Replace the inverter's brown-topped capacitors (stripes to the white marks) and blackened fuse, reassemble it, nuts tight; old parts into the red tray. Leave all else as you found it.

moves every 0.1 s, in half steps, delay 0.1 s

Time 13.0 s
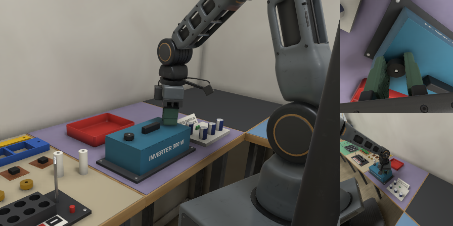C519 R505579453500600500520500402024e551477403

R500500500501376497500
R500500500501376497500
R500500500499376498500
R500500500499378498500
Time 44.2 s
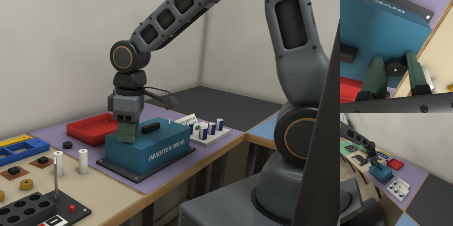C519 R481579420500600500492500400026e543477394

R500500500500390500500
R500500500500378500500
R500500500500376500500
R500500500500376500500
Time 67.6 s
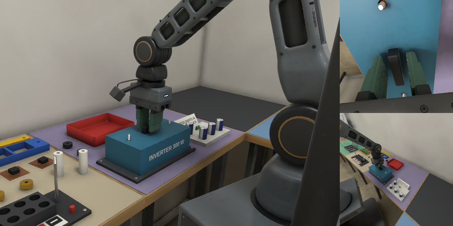C519 R492578435500600500420500560030e548476397

R500506500
hold
hold
hold
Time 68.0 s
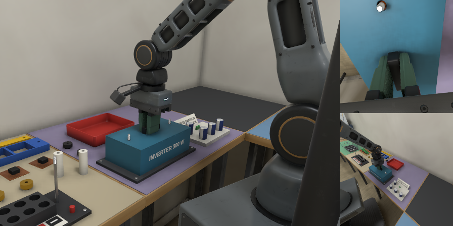C519 R492579435500600500420500560013e547476398

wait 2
R500482500
R500458500
R501422502502504499500
R500394507502512499500
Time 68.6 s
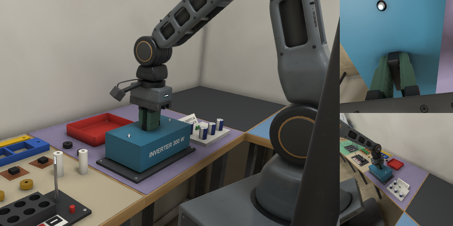C519 R492577435500600500420500560013e549475396

R496386531500532500500
R494400558500552500500
R489430592500566500500
R486464610500568500500
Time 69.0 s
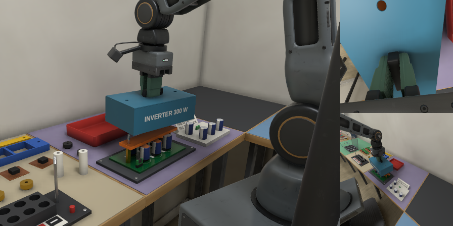C519 R491554441500600500435500576013e555474394

R483494624500568500500
R483512624500568500500
R485526620501568502500
R485536620503568501500
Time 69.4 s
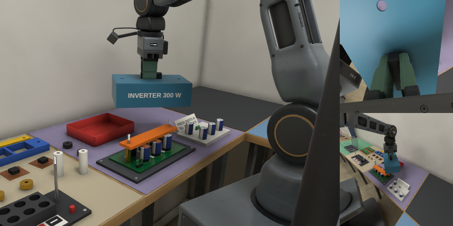C519 R488550462500600499473501596013e545479407

R483546617503568501500
R482556610501568502500
R486570598501566502500
R489582585501562502500
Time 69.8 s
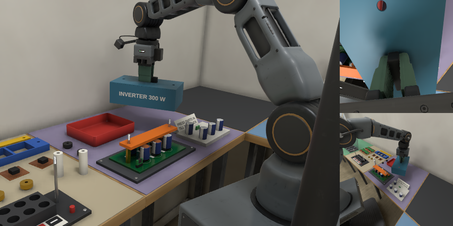C519 R484559490500600499529500596013e536492425

R492586555502544499500
R495578526502524499500
R498558508
R498538501501502502517
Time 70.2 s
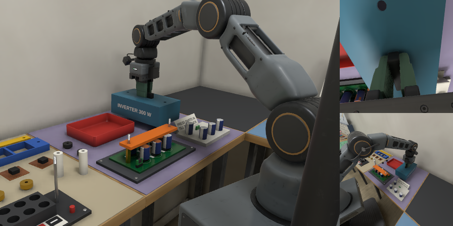C519 R482576502500600500559500581013e530505435

R499518498
R499506498
R500500500
hold
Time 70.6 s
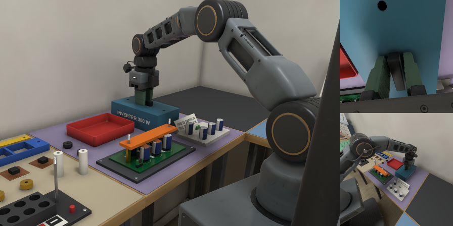C519 R482582502500600500560500580027e530506436

hold
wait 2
R499484498500502500500
R500464493500508500519
R506438472500528500500
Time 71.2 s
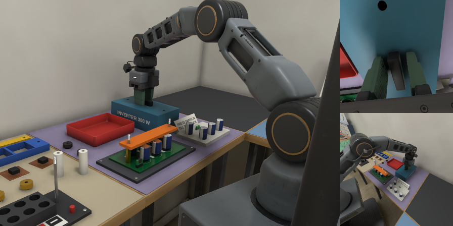C519 R482581502500600500560500580030e530506436

R510426449500550500500
R514432421500568500500
R518454401500574500500
R523474389498576501500
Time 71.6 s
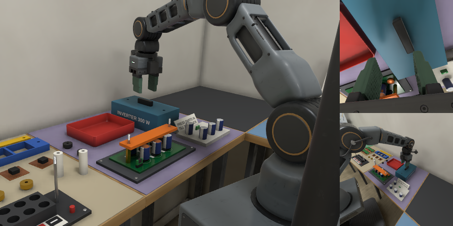C519 R484567492500600500582500557049e534495427

R523486382498578501500
R521496383498578501500
R521500383500578500500
R522504380498578501500
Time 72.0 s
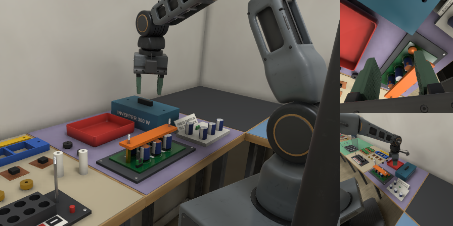C519 R489563469500600501600500505049e543481411

R521510386498576501500
R520522400497568499500
R516534419497554499500
R507536455498530501500
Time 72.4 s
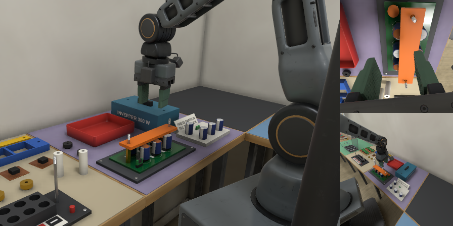C519 R493565447500600501590501457049e552475397

R502530480500512500500
R501518494500504500500
hold
R500500500
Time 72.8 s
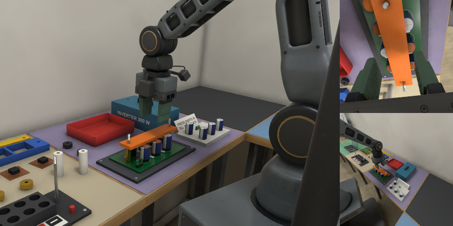C519 R495571438500600500580500440049e552475396

hold
R498502501
R501514502
R501528502
